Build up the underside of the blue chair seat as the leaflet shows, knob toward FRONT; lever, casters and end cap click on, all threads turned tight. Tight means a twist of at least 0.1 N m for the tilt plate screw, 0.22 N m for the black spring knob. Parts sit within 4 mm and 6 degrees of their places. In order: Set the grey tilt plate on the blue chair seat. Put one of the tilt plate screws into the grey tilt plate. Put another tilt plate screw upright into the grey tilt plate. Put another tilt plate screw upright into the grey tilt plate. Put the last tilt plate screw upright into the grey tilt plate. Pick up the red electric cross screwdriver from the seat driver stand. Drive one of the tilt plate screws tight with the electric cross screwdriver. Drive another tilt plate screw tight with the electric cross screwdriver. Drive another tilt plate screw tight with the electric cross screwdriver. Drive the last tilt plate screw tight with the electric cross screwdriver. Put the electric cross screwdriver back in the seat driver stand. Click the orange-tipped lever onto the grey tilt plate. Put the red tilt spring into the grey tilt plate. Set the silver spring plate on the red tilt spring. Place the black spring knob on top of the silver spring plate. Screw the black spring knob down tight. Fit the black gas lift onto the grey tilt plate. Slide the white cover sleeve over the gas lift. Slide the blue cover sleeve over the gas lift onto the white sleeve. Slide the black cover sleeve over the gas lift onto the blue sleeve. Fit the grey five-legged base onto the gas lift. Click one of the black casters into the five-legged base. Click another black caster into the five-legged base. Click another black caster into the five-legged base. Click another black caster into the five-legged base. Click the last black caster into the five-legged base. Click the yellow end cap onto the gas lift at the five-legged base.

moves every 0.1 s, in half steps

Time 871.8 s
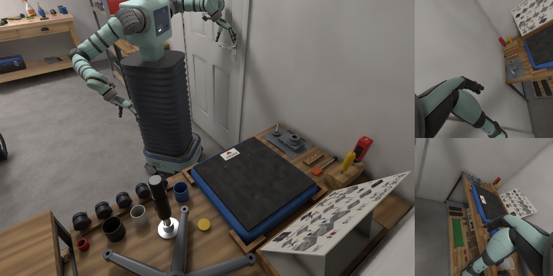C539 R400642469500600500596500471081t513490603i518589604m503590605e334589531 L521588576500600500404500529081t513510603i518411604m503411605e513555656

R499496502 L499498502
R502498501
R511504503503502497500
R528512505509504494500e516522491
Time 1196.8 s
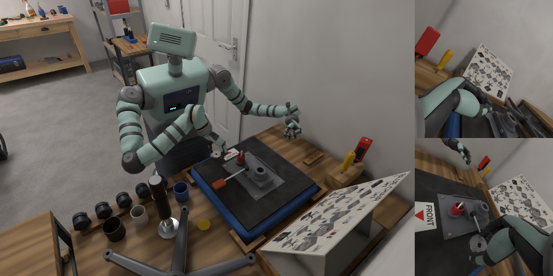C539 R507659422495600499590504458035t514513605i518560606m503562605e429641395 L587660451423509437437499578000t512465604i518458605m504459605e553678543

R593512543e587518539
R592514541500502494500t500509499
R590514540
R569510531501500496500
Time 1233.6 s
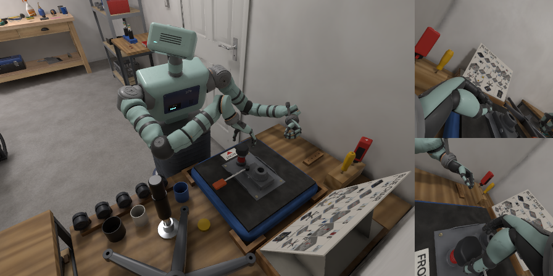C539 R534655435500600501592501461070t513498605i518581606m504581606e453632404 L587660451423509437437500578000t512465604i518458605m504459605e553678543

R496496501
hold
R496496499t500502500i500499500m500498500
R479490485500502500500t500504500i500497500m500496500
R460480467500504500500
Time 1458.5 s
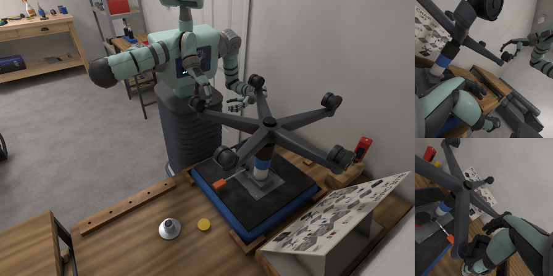C539 R491597428493599490556495417068t512499604i518579606m503579605e416564417 L523640489401509493493500600050t512492605i518429605m503430605e534654580

R499460502
R494446500
R474456488
R452478476498500501500
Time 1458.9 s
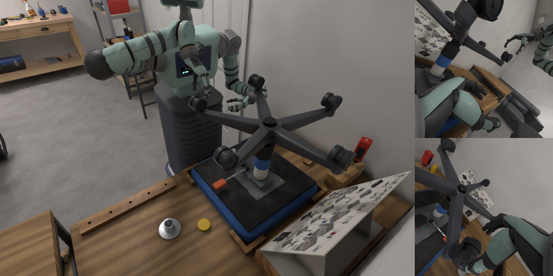C539 R489588427493599490556495417068t512499604i518579606m503580605e412558419 L523640489401509493493500600050t512492605i518429605m503430605e534654580

R432504462e422532511
R420524451498502501500e408548519 Le501500498
R429544443498504501500e414552525
R444556438498506501500e430550525
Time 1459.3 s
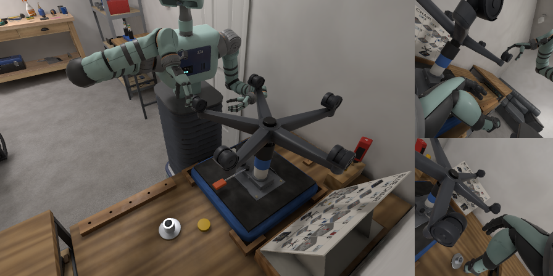C539 R474593416493599489555494417068t512499604i518579606m503580605e393567423 L522640489401509493493500600050t512492605i518429605m503430605e534654580

R459568439498508499500e446550523
R466576443499510498500e458552520
R465582447501510498500
R462582450501510498500
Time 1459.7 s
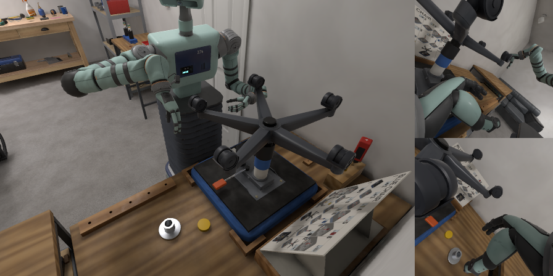C539 R465610403493599490550494413068t512499604i518579606m503580605e382578428 L523640489401509493492500600050t512492605i518429605m503430605e534654580

R459582455501510498500
R456584458501510498500
R454584459501510498500
R454582461503510497500
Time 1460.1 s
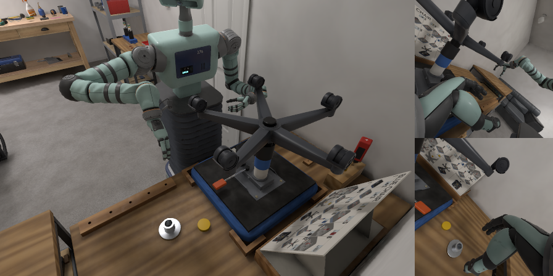C539 R455630392495600492543495410068t512499604i518579606m503580605e375585434 L522640489401509493492500600050t512492605i518429605m503430605e534654580

R455584463503510497500
R455584464501510498500
R454584467503512497500
R454586467503512497500
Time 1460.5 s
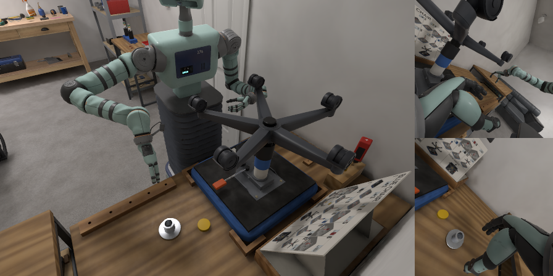C539 R445649383496600496535497406068t512499604i518579606m503580605e371592437 L522640489401509493492500600050t512492605i518429605m503430605e534654580

R456588468503510497500
R461584471503510497500
R470564479501508498500
R482540488499506498500
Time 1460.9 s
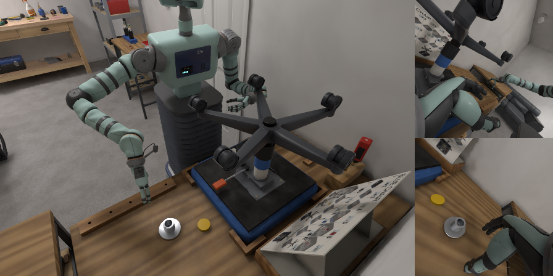C539 R436668377498600499529499404068t512499604i518579606m503580605e371600439 L522640489401509493492500600050t512492605i518429605m503430605e534654580

R493518496500504500500
hold
hold
hold
hold
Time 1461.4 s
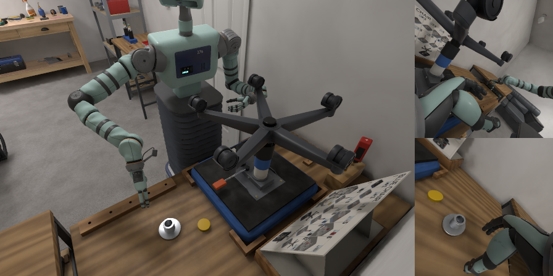C539 R435670376498600499527500404068t512499604i518579606m503580605e372602440 L522640489401509493493500600050t512492605i518429605m503430605e534654580

R502496501
R502494501
hold
hold
hold
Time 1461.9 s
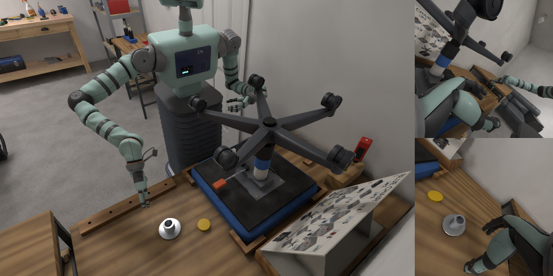C539 R435670376498600499527500404068t512499604i518579606m503580605e372602439 L522640489401509493493500600050t512492605i518429605m503430605e534654580

B500500504
B500500516
B500501532
B499501547
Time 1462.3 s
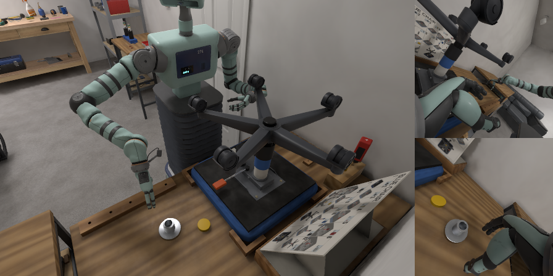C539 R443670375498600499532499405068t512499604i518579606m503580605e377602435 L525640492401509488487500599050t512492605i518429605m503430605e532654583

R503496503 B499501557
B500501564
B500501565
B499501562
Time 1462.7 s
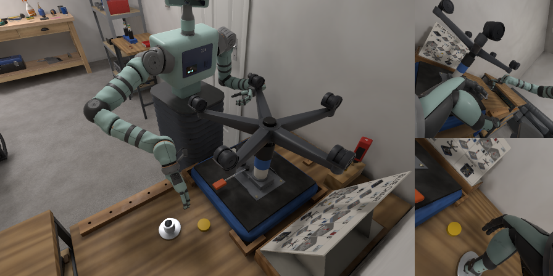C539 R471670373498600499547499412068t512499604i518579606m503580605e398602420 L531640502405509471471500596050t512492605i518429605m503430605e522654595

B499501554
B500501542
B500500526
B500500510
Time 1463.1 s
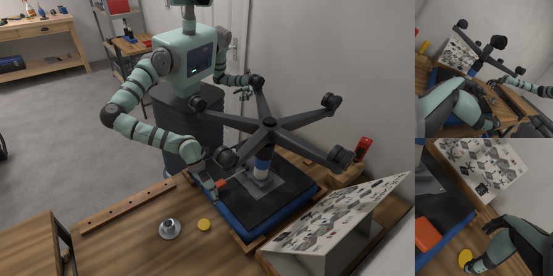C539 R496670376499600498560500420068t512499604i518579606m503580605e414602412 L536640513410509457457500590050t512492605i518429605m503430605e513654602

hold
hold
hold
hold
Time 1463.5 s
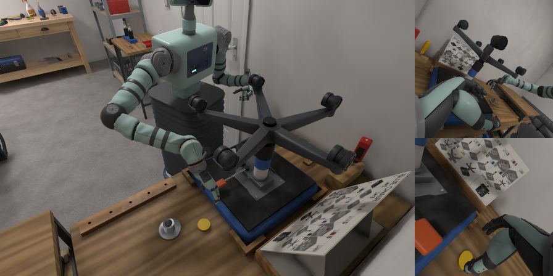C539 R496670376499600498560500420068t512499604i518579606m503580605e414602412 L536640513410509457456500590050t512492605i518429605m503430605e513654602

R496516493
R491536482500502500500
R487552475502504499500
R483564469501506498500
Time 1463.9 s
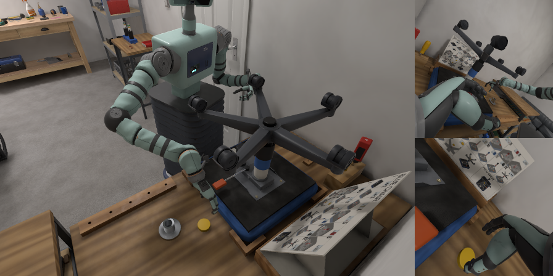C539 R494680371499600500559500419068t512499604i518579606m503580605e415606413 L536640513410509457456500590050t512492605i518429605m503430605e513654602

R483568467499506498500
R483566469
R487550475500504500500
R491530484
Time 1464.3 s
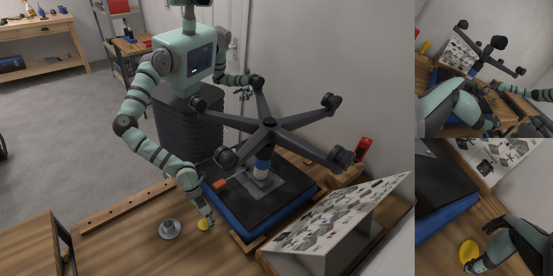C539 R491694365500600501556501417068t512499604i518579606m503580605e420615415 L536640513410509457456500590050t512492605i518429605m503430605e513654602

R497512495
hold
R499496502
hold
R499500502
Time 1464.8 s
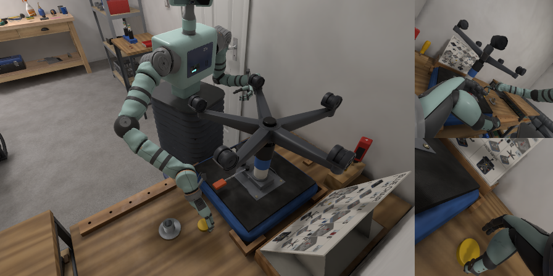C539 R491695364500600500556500417068t512499604i518579606m503580605e420616415 L536640513410509457456500590050t512492605i518429605m503430605e513654602

R497520503
R492540502499500498500
R494538502
R497526503
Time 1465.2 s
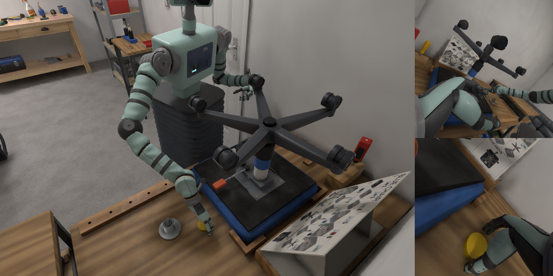C539 R490702365500600500556500417068t512499604i518579606m503580605e422620417 L536640513410509457456500590050t512492605i518429605m503430605e513654602

R499512504
hold
hold
Rt500506500i500496499m500495500
hold
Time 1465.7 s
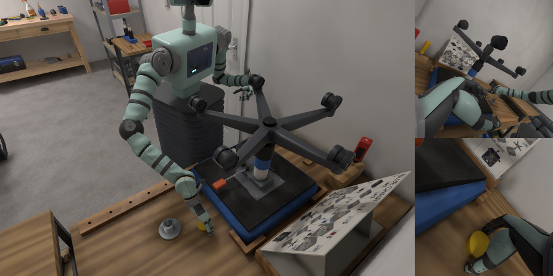C539 R490704365501600500556500417068t512499604i518579606m503580605e423621418 L536640513410509457456500590050t512492605i518429605m503430605e513654602

Rt500506500i500496500m500495500
Rt500506500i500494500m500495500
Rt500506500i500494500m500495500
Rt500505500i500495500m500495500
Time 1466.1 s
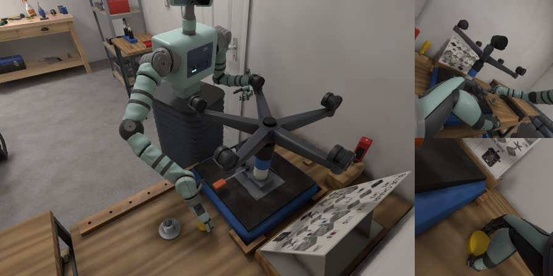C539 R490704365500600500556500417052t513508604i517571605m503573605e423621417 L536640513410509457456500590050t512492605i518429605m503430605e513654602

Rt500505500i500495500m500495500
Rt500500501i500499500m500495500
Rm500495500
Rt500502500i500499500m500500501
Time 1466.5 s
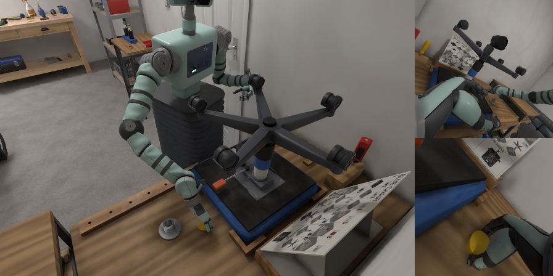C539 R490704365500600500556500417049t513508605i518570605m503568605e423621417 L536640513410509457456500590050t512492605i518429605m503430605e513654602

Rt501509499i500495500m500499500
Rt501515498i500492499m500498499
Rt501515498i500491499m500497499
Rt500515498i500490499m500495499
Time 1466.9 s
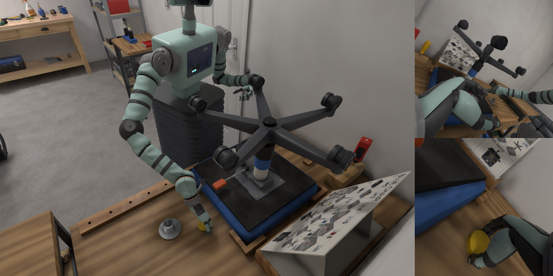C539 R490704365500600500556500417046t513510604i518569605m503569605e423621417 L536640513410509457456500590050t512492605i518429605m503430605e513654602

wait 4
R500498500
hold
hold
R500494500
R498488501498500501500
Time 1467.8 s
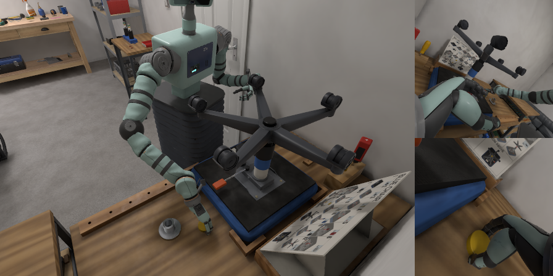C539 R490704365500600500556500417046t512510604i518569605m503568605e423621417 L536640513410509457456500590050t512492605i518429605m503430605e513654602

R499474502
R501458502
R499446504
R500436506
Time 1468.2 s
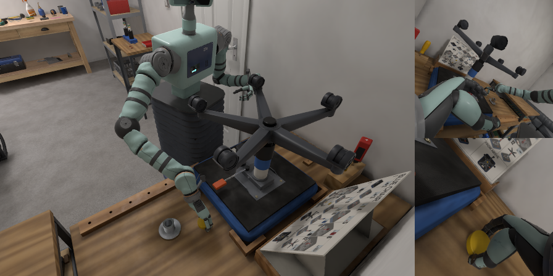C539 R490696365500600499556499417046t512510604i518569605m503568605e419617416 L536640513410509457457500590050t512492605i518429605m503430605e513654602

R501426510501500502500e479450485
R500418515e479442483
R499410521503500503500
R501404527503500505500
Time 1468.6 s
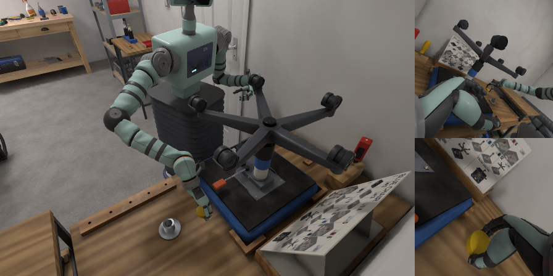C539 R490679368498600500556501417046t512510604i518569605m503568605e414605413 L536640513410509457457500590050t512492605i518429605m503430605e513654602

R502400531503500505500
R504398530503500505500
R508398529503500505500t502514498i499490499
R514398527503500505500
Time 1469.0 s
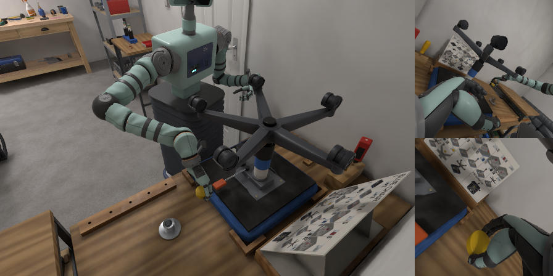C539 R490660373495600501555504417046t512510604i518569605m503568605e411590411 L536640513410509457457500590050t512492605i518429605m503430605e513654602

R520398528
R524400527503500503500
R528402526503498505500
R534402526503498505500
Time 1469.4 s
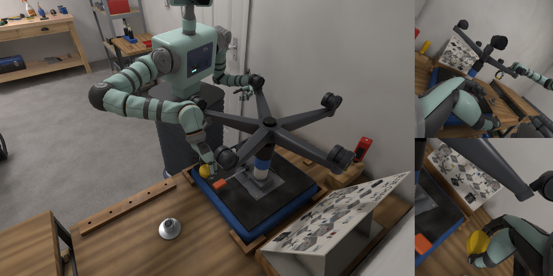C539 R494638379492600503555507417046t513510604i517569605m503568605e413581410 L536640513410509457457500590050t512492605i518429605m503430605e513654602

R541406528503498503500
R547410529501496504500
R551416530501496502500
R557422534502494501500
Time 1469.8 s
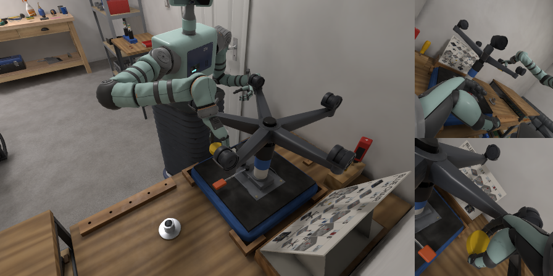C539 R504618385489599504557510418046t513510604i517569605m503568605e422578407 L536640513410509457456500590050t512492605i518429605m503430605e513654602

R564428539502492499500
R570436543499492498500
R573448547499490496500
R578460549498488494500
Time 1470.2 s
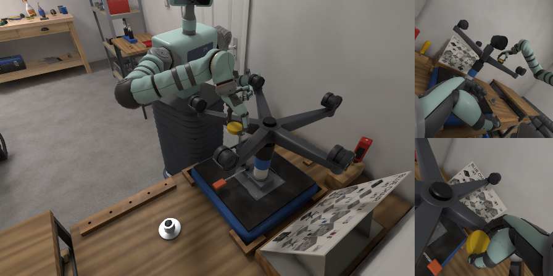C539 R519603393489599504562510422046t513510604i517569605m503568605e439576404 L536640513410509457456500590050t512492605i518429605m503430605e513654602

R584474550497486490500
R587488547497484490500
R590500540497486488500t500514498
R587508532497486488500
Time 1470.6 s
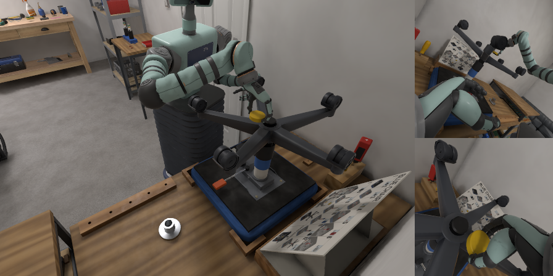C539 R541600405496600501571504430046t513510604i517569605m503568605e456578405 L536640513410509457456500590050t512492605i518429605m503430605e513654602

R566510524497490490500
R543508515498494492500
R519504507499496496500
hold
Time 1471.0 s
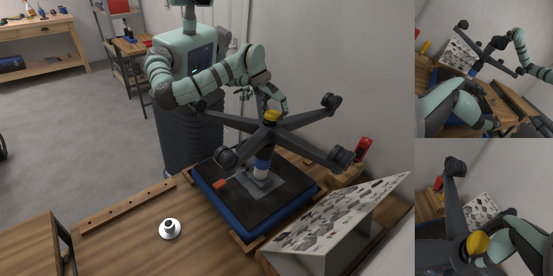C539 R552602408500600500575500434046t513510604i517569605m503568605e465581406 L536640513410509457456500590050t512492605i518429605m503430605e513654602

hold
R498496501
R499498502
R495502505502500501500
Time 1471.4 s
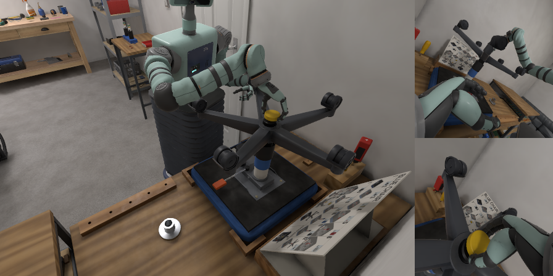C539 R552602408500600500576500434046t513510604i517569605m503568605e465582406 L536640513410509457456500590050t512492605i518429605m503430605e513654602

R492506508503500505500
R491508506
R495508503
R498508501
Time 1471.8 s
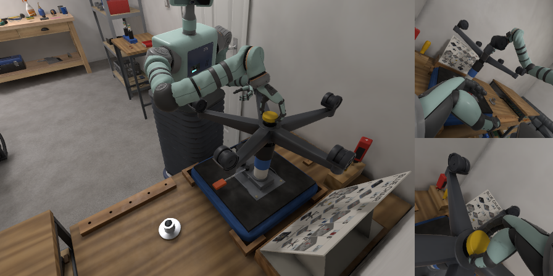C539 R550604409498600502576503434046t513510604i517569605m503568605e464582406 L536640513410509457456500590050t512492605i518429605m503430605e513654602

R498508501
R499508502
R499506502
R499504502
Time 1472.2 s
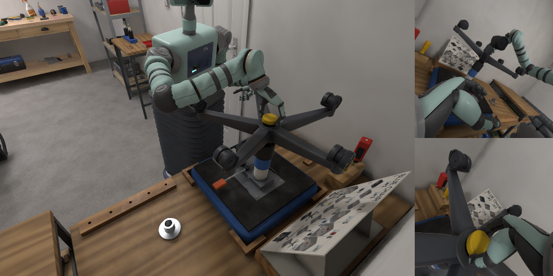C539 R550606409498600501575503434046t513510604i517569605m503568605e464583406 L536640513410509457456500590050t512492605i518429605m503430605e513654602

hold
hold
hold
hold
hold
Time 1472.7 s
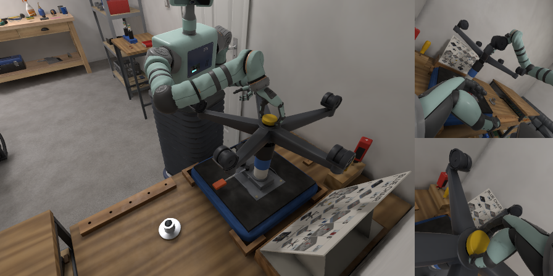C539 R550607409498600502575503434046t512510604i517569605m503568605e464584406 L536640513410509457456500590050t512492605i518429605m503430605e513654602

R497496503
hold
hold
hold
R499502502t501523496i500484498m501492499
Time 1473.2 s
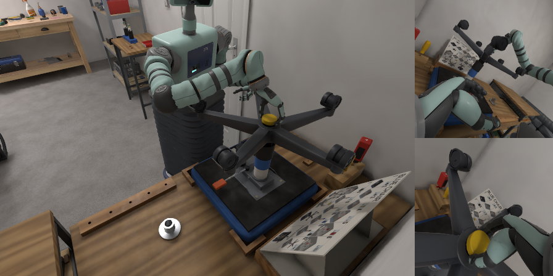C539 R550607409498600501575503434045t512511604i517569605m503568605e464583406 L536640513410509457456500590050t512492605i518429605m503430605e513654602

R499506502501500502500t502534490i500476495m501488497
R499506502t503535490
R499508502t503536489i499475494m500487497
R498510501
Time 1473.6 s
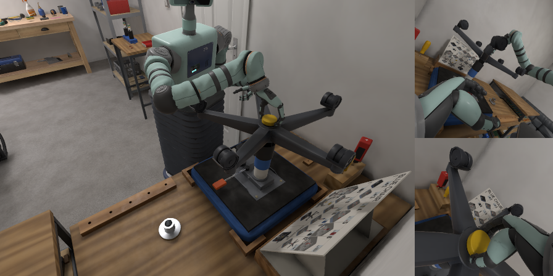C539 R550608409497600501575503434044t511512604i518568605m503568605e464584406 L536640514410509457456500590050t512492605i518429605m503430605e513654602

R498512501e502516501
hold
hold
hold
R498514501502500501500t506536489
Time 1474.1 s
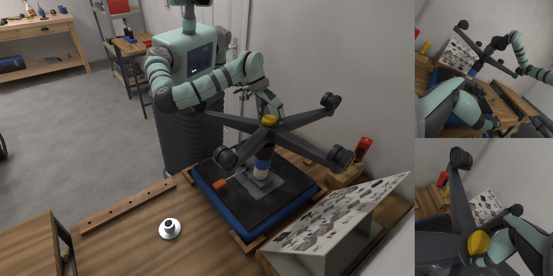C539 R550608409497600501575503434044t511512604i518568605m503568605e464585406 L536640514410509457456500590050t512492605i518429605m503430605e513654602

R498516501
R498516501
hold
hold
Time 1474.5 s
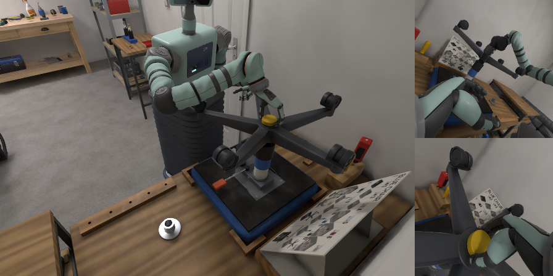C539 R550608409498600501575502434044t511511604i518568605m503567604e464586406 L536640514410509457456500590050t512492605i518429605m503430605e513654602

R498504501503500503500
R498496501
R498494501
R497492503
